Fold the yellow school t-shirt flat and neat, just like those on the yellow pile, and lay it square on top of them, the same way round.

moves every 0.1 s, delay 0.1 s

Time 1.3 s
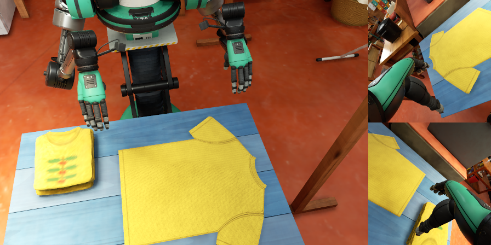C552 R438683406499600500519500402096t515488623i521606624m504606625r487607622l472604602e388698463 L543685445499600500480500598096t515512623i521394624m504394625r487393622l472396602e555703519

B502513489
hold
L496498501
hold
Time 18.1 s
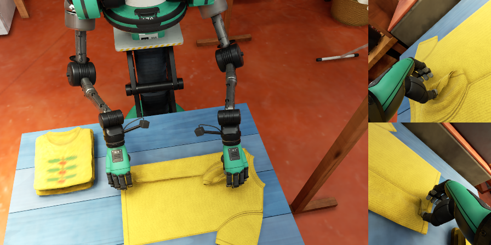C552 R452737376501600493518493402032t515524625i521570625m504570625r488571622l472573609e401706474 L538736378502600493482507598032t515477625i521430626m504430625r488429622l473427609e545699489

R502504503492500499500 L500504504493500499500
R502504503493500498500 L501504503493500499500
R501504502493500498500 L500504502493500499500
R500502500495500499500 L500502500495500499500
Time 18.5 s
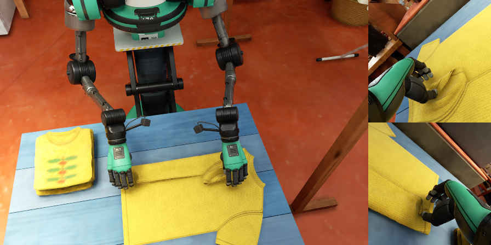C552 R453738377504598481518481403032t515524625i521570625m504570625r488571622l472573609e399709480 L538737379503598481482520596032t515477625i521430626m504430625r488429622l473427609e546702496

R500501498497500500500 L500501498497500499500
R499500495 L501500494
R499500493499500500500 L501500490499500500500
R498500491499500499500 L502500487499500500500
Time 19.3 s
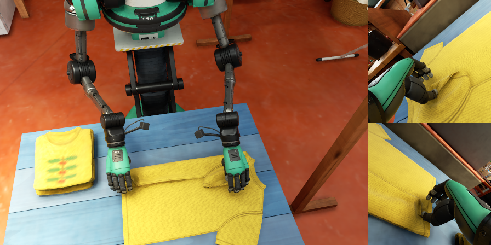C552 R452739372505597475517475405032t515523625i521570625m504570625r488571622l472573609e400708478 L540738372504597475483525595032t515477624i521430626m504430625r488429622l473427609e544700491

R498500490499500500500 L503499487
R498499490 L503499487
R498500491 L503500486
R498499491 L503499486t499499501
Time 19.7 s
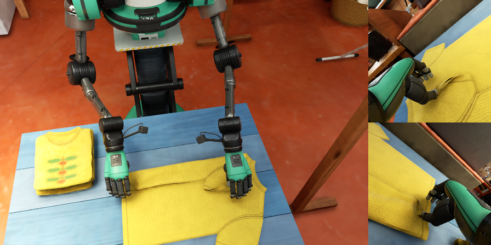C552 R451739368505597475517474405032t515523625i521570625m504570625r488571622l472573609e401707475 L541737366504597475483525595032t516477624i521430626m504430625r488429622l473427609e543697485

R498499490 L502499487
R499499491 L502499489
R499499492 L502499490
R499497494 L502498492
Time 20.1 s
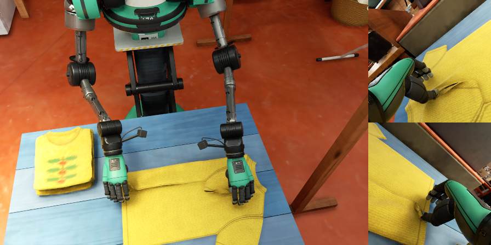C552 R451739364505597475517474405032t515523625i521570625m504570625r488571622l472573609e401706473 L542737361504597475483525595032t515477625i521430626m504430625r488429622l473427609e541695482

R499496495 L501496494
R499493496 L501492495
R499489496 L501489496
R500486497 L501487497
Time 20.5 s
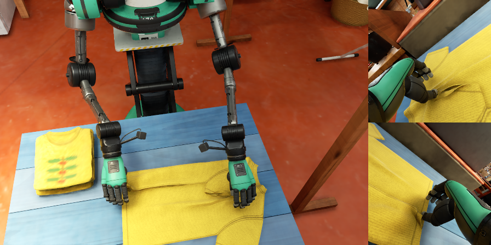C552 R450737362505597475517474405032t515523625i521570625m504570625r488571622l472573609e402705471 L543735358504597475483525595032t515476625i521430626m504430625r488429622l473427609e541692478

R500486498 L500486498
R500491499 L500490499
hold
hold
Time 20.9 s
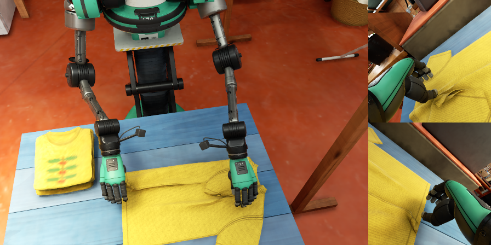C552 R450732361505597475517474405032t515523625i521570625m504570625r488571622l472573609e402704470 L543731358504597475483525595032t515476625i521430626m504430625r488429622l473427609e541691478

hold
hold
R505499507501500500500 L500500511501500500500
R511499514503500501500 L499500522502500500500
R516500519504500501500 L500500531504500500500e516514524
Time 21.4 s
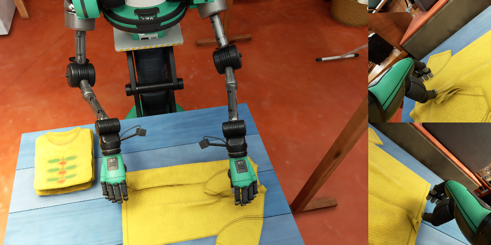C552 R451732362505597476517475405032t515523625i521570625m504570625r488571622l472573609e402704470 L542731360504597476483525595032t515476625i521430626m504430625r488429622l473427609e542692479

R518500521505500501500 L500499534505500501500
R519501522505499501500e502501501 L500501537506500501500
R520501521506499501500e498498497 L499501537506500501500
R517502519506500501500e500498496 L499502535507500501500
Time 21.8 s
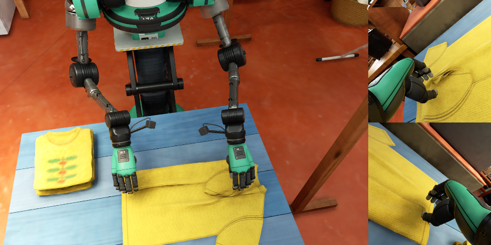C552 R460733372503598483518483403032t515523625i521570625m504570625r488571622l472573609e403705471 L542731376504598483482518597032t515476625i521430626m504430625r488429622l473427609e549699492

R516502518507500501500e506499498 L499502531507500502500
R514503515507500501500e506498497 L500503525507500502500
R511503511507500501500e503496494 L500503519507500501500
R507507507505500501500e500497494 L499506513506500501500
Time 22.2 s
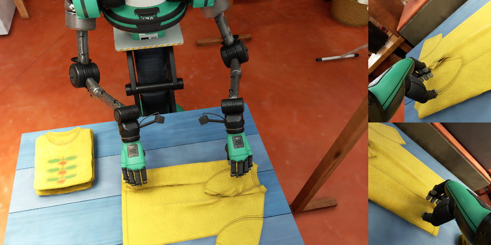C552 R465734379501600492517492402032t515523625i521570625m504570625r488571622l472573609e405705470 L542732387502600492482509598032t515476625i521430626m504430625r488429622l473427609e552700498

R504509504503500501500e498498496 L499508509
R503513503502500500500e499499499 L500512507502500501500
R503513502502500500500 L500514505502500500500
R502514502 L500514503502500500500
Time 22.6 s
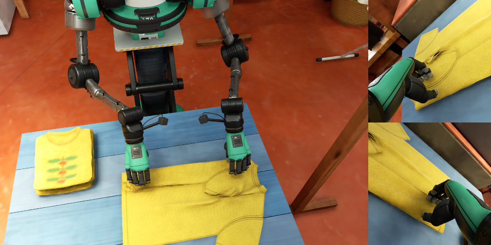C552 R467738380501600496517496402032t515523625i521570625m504570625r488571622l472573609e405704469 L542737390501600495482505598032t515476625i521430626m504430625r488429622l473427609e552701500

R502512501 L499512502
R500507501501500500500 L500506501
L500503501t500501500
Lt501501500
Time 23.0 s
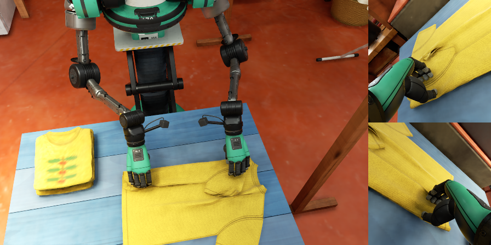C552 R467741381501600497518497402032t515524625i521570625m504570625r488571622l472573609e405704469 L541739390501600496482504598031t514475625i521430626m504430625r488429622l473427609e551702500

Lt501502500
L500502500
R500501501 L500502502
R499501504t500499500 L499502505t501502500
R498501508 L498502509t501503500
R498501510 L498502512
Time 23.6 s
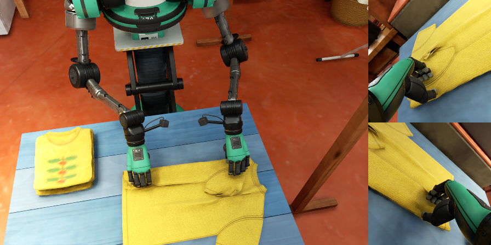C552 R467741381501600497518496402031t515524624i521570625m504570625r488571622l472573609e405704470 L541740391501600496482504598031t515475624i521430626m504430625r488429622l473427609e552702501

R498501512 L498502514
R498501513 L498502515
R497501514m501500500 L497502517
R497501514 L497501518t500503501
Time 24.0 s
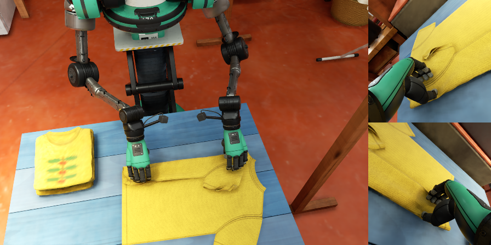C552 R466741387501600496518496402032t515523624i521570625m504571625r488571622l472573609e403706474 L540740397501600496482504598031t515476624i521429626m504430625r488429622l473427609e553703507

R497501515 L497501518501500500500
R497501516i501500500 L497502518t500503501
R497501515t500499500 L497502518
R497501514m499500500 L498501517
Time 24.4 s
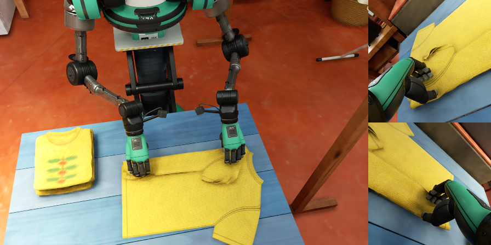C552 R465741392501600496518496402032t515523624i521571625m505571625r488571622l472573609e400708477 L539740404501600496482504598032t515477624i521429626m504430625r488429622l473427609e554704511

R498501513 L498501516
R498501513 L498502515t500503500
R498501511i499499500m500499500 L498501513
R498501509 L498501511
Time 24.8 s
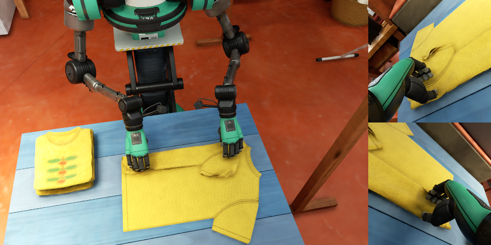C552 R464741397501600496518496402033t515523624i522571625m504571625r488571622l472573609e398709480 L538740410501600496482504598032t515477624i521429626m504430625r488429622l473427609e555705517

R499501507 L498501508
hold
hold
hold
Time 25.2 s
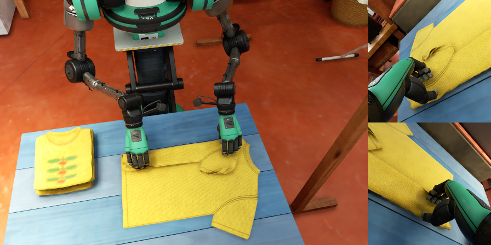C552 R464741399501600496518496402032t515523624i521570625m504571625r488571622l472573609e397710482 L537740412501600497482504598033t515477624i521429626m504430625r488429622l473427609e556705519

R499501503 L500501504t500502501
R498501507 L499501507
R498501510 L498501511t500501501
R497501512 L498501512
R497501514 L498501514t500502500
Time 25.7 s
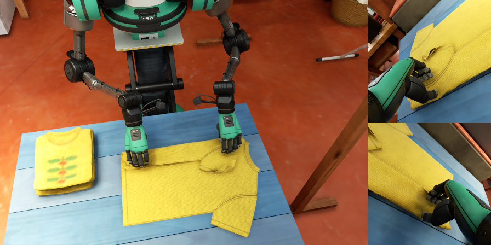C552 R463741402501600496518496402032t515523624i521570625m504571625r488571622l472573609e396710484 L537740415501600497482504598032t515477625i521429626m504430625r488429622l473427609e557705523

R497501515 L498501515
R498501516 L497502516
R497501516 L497501517
R497501517 L497501517
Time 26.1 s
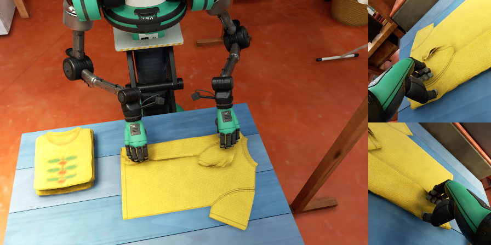C552 R462741407501600496517496402032t515523624i521570625m504570625r488571622l472573609e394711487 L536740420501600496482504598032t515476624i521429626m504430625r488429622l473427609e557704527

R497501517e490500509 L497501518t499503500
R497501518 L497501517
R497501517 L497501517
R497501516 L498501516
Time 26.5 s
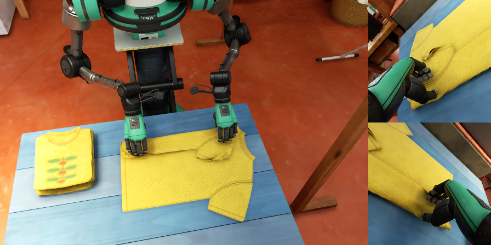C552 R461741414501600496518496402032t515523624i521570625m504570625r488571622l472573609e390711493 L535740428501600496482504598032t515477624i521429626m504430625r488429622l473427609e558703534

R497501515 L498501516
R497501514 L497501515
R498501513 L497501513
R498501511m500499500 L498501511t500502501
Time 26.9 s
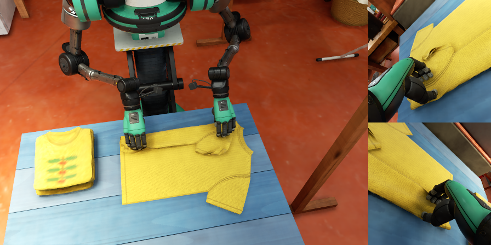C552 R460741419501600496518496402032t515523624i521570625m504570625r488571622l472573609e388711496 L534740433501600496482504598032t515477624i521429626m504430625r488429622l473427609e559702539

R498500509 L499500509
R499496506 L499495506t501502501
R500489502 L500489502
R499481496 L500481496
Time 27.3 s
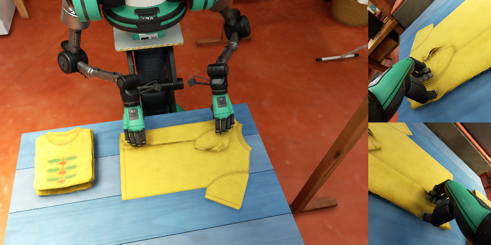C552 R459741423501600496518496402032t515523624i521570625m504570625r488571622l472573609e386711498 L533739437501600497482503598033t515478625i521429626m504430625r488429622l473427609e559702542

R498475490t500501500m500501500 L500475490t500499499
R498472481 L500471480t500498499
R498473475i500501500 L501473475e503502467
R499483482 L501483481
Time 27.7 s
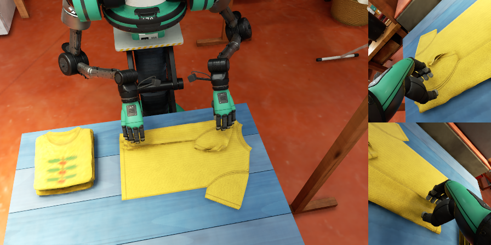C552 R459730418501600497517496402032t515523624i521570625m504570625r488571622l472573609e389711491 L533729431501600496482504598033t515477624i521429626m504430625r488429622l473427609e560702532

R500493493 L501493492
R500498500
hold
hold
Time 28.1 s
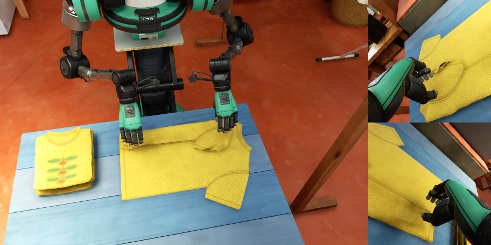C552 R459727415501600497517497402032t515524624i521571625m504571625r488571622l472573609e390710489 L533726428501600497482503598032t515477624i521429626m504430625r488429622l473427609e561702529

R499500495 L499507494497500500500i500501500r500501500
R499500490 L498514488495500499500t500499500m500501500l500501500
R499499487500501500500 L497517485493500499500t500496500i500503500
R498499487i500499500 L497515485493500499500t500499500i500501500r500501500
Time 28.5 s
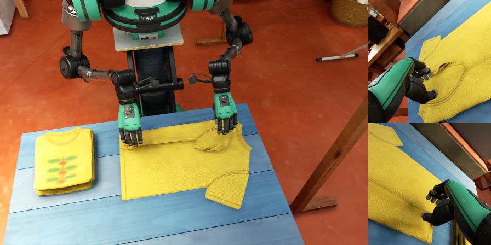C552 R458727412501600497517497402032t515524624i521571625m504571625r488571622l472573609e391710487 L533729425502600493482508598031t515476624i521430626m504430625r488430622l473428609e559704530

R498499486500502500500 L498513486493500499500t500497500i500503500m500501500l500501500
R498499485 L498511487493500499500t499501500i500499500
R498499483499502500500 L499509487493500499500i500499500
R498499482m500499500r500499500l501499500 L500507487493500499500
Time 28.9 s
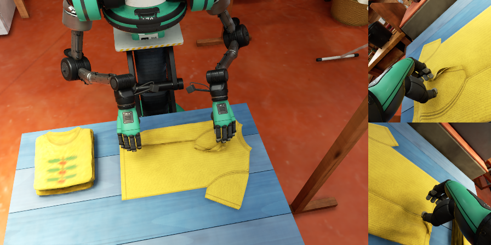C552 R458727407500600497515497401031t515524624i521570625m504571625r488571622l472573609e393710485 L532734419503599484482516597027t515474624i521432626m504431625r488430622l472428609e557705530

R498499482500502500500 L500505487492500499500
R498498482500502500500 L500504488493500499500
R498499482500502500500 L501503488495500499500
R498499481500502500500t500501500i500499500 L501500486
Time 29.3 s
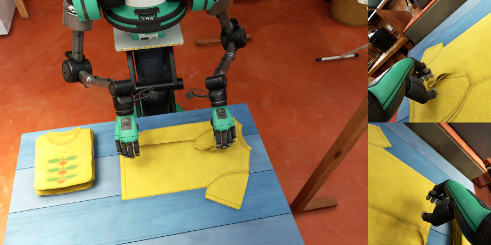C552 R457727400500600497513497401031t515524624i521570625m504570625r488570622l473572609e395709480 L533736414504597475482526595029t515475624i521431626m504431625r488431622l472429609e554706530

R498499481500502500500 L502500485
R497499481499502500500 L502499485499500500500
R497500481499502500500 L503500485
R497500482500503500500 L503499485499500500500
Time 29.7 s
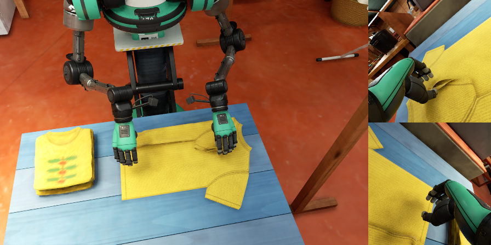C552 R456726391500600497510497401030t515524624i521569625m504570625r488570622l473572609e398707475 L533736407505596472483528594029t515475624i521431626m504431625r488431622l472429609e553707524

R498499482500503500500e503494488 L503499484
R498499483 L503500483
R498499483499502500500 L504500482
R498500484500503500500 L504500481501500500500
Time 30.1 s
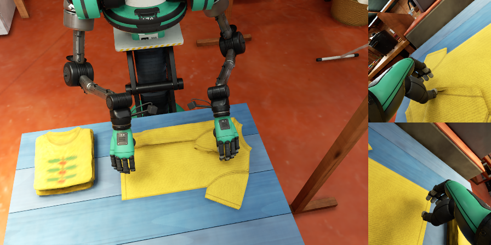C552 R455726385500600497507497400030t515525624i521569625m504570625r488570622l473572609e399705471 L535736401505596472483529594029t515475624i521431626m504431625r488431622l472429609e552707520

R498500485 L504499480
R498500486500502500500 L504499479502500500500
R497502487499502500500 L505497477503500500500
R498503488499502500500 L505494476504500501500
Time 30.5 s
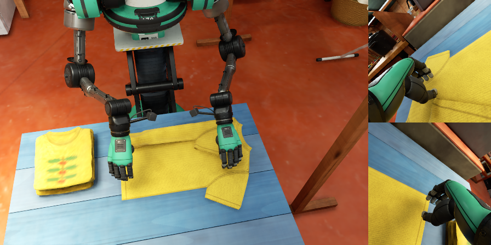C552 R454727378500600497503497400030t515525624i521569625m504570625r488570622l473572609e402703467 L537736392505596474483526595029t515475624i521431626m504431625r488431622l472429609e551705509

R498505488 L506491475504500501500
R499506489500502500500 L507490474504500501500
R498507490 L506489474504500501500
R498507491 L506490474505500501500
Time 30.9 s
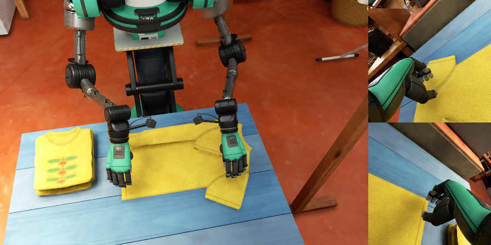C552 R454729373500600497501497400030t515525624i521569625m504570625r488570622l473572609e404702465 L539733382503598480483520596029t515475624i521431626m504431625r488431622l472429609e549701497

R498508491500501500500 L506494475504500500500
R498508492500502499500 L505497476504500500500
R499508493 L504501478504500500500
R499508494499501500500 L504502478504500501500
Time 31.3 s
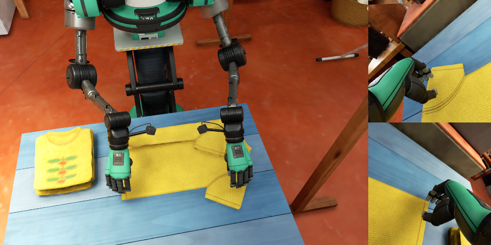C552 R453732370500600497499497400030t515525624i521569625m504570625r488570622l473572609e405701464 L541731372502599487483514598029t515475624i521431626m504431625r488431622l472429609e546695485

R499507495499501500500 L505504478504500501500
R499506495 L505505478503499500500
R499506496500501500500 L504508479503499500500
R499505496 L503509482503500500500
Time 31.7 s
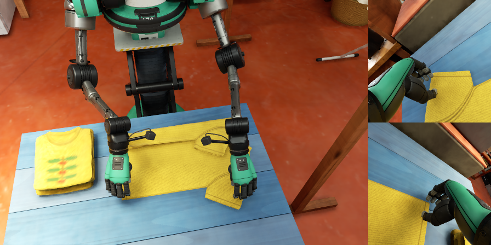C552 R453735368500600496498496400030t515525624i521569625m504570625r488570622l473572609e405701464 L543733364501600492482508598029t515475624i521431626m504431625r488431622l472429609e543689477

R500503498500501500500 L502505489
L501502496
hold
hold
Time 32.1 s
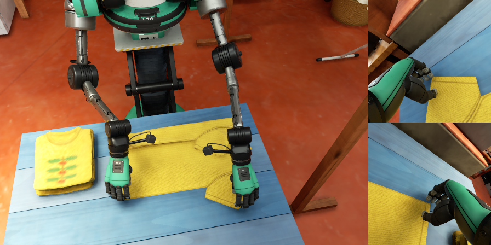C552 R453737366500600497497497400030t515525624i521569625m504570625r488570622l473572609e406700463 L544735359501600495482505598029t515475624i521431626m504431625r488431622l472429609e540683471

hold
R499502500 L500502500
R500505500 L500504500501500500500
R500507500 L500506499
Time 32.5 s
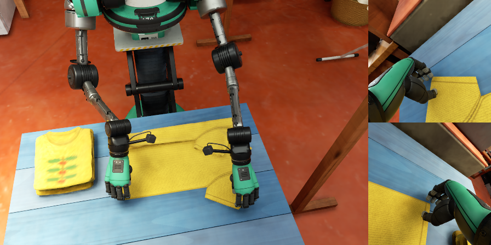C552 R452737367500600497497497400030t515525624i521569625m504570625r488570622l473572609e406700464 L544736359501600495482506598029t515475624i521431626m504431625r488431622l472429609e539683471

R501508499 L500506499
R500508499e498499499 L500508499
R500508499e496498498 L500508500501500501500
R500507499e496498498 L500507500
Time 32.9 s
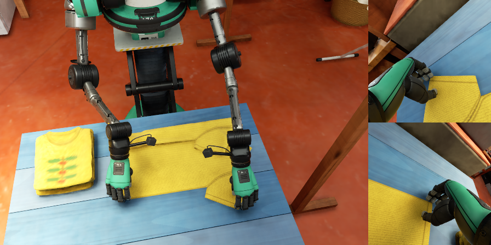C552 R453740366500600497497497400030t515525624i521569625m504570625r488570622l473572609e406700463 L544739359501600496483505598029t515475624i521431626m504431625r488431622l472429609e538682469

R500506500 L500505500
hold
L500503500t501500500
hold
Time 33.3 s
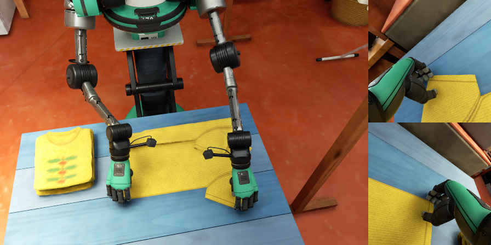C552 R453742366500600496497496400029t515525624i521569625m504570625r488570622l473572609e405700463 L544740359500600496482504598029t514475624i521431625m504431625r488431622l472429609e537681469

hold
Lt501500501
Rt500502500i500498500m500499500r500495500l500495500 Lt501500500i500501500r500504500l500504500
R500502501t501509498i500495499m500497499r500494500l500494500 L500503502t501493499i500505499m500502500r500506500l500506500
R500502502t502519495i500490497m500495498 L500503503t502483496i500510498m500505499r500506500l500506500
R500502503t503528490i500486495m500492497r500497500l500497500 L499502503t503474492i499514496m500508498
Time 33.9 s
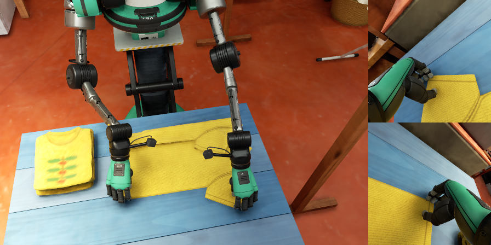C552 R453742366500600497497497400023t515529623i521566625m504568625r488565622l473567609e405700463 L543740359500600496483504598025t515473624i521434625m504432625r488435622l472433609e537682469

R500501503t503525490i500486496m500492498r500498500l500498500 L499502503t503472489i499515495m500509497r500503500l500503500
R500500503m500494499r500497500l500497500 L500501503t502482493m500507498r500503500l500503500
R500499503t502514494i499489497m500495499r500496500l500497500 L500500504i500510497m500505499r500504500l500504500
R500499503t501513495r500496500l500496500 L500500504t502489495r500504500
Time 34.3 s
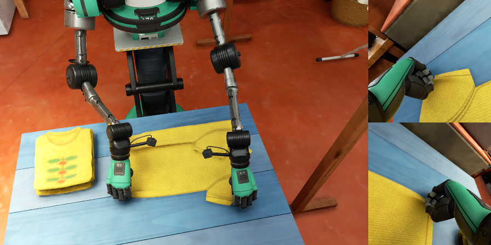C552 R453742368500600496497496400000t517546619i521559624m504559622r488561622l473563609e404701464 L543740360500600496482504598000t516455620i520441623m504442622r488440622l472438609e538684471

R500500503i499488496m500496499r500496500l500496500 L500501503t502487495i500512497m500503500r500504500l500504500
R500500503m500497500r500497500l500496500 L500501503t502489495r500503500
R500500503t502514493i499485495m500496499r500497500 L499501503t502487494i499513496m500503500r500503500l500503500
R500500503m500496499l500498500 L499501504t502487494m500503500r500503500l500503500
